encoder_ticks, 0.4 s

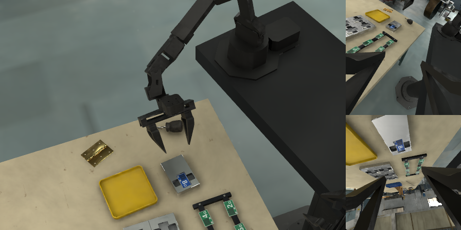R joints 15 17 99 50 55 -95, 481 -226 128, 11 68 -73, -99 12 -3, 66. L joints 39 -6 130 83 31 78, 316 127 170, 20 -82 -53, -97 -25 2, 66. Camera 876 481 1291, -30 -54 -79, -85 52 -4
2217,2241,3178,2613,2677,966,66,2493,1980,3525,2991,2403,2935,66

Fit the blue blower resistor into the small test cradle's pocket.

done
